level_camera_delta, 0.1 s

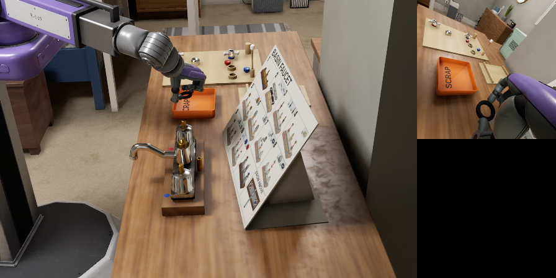R -88 695 1335, -3 99 10, 68 -6 73, 12, tips 17 25 104, 17 70 105, 7 32 73, -8 29 66, -17 31 59. Camera 824, -2 53 85, 100 4 0

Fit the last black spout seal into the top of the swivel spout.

R500493446502519502488t500504499i500496499m500500500r500500499l501500501
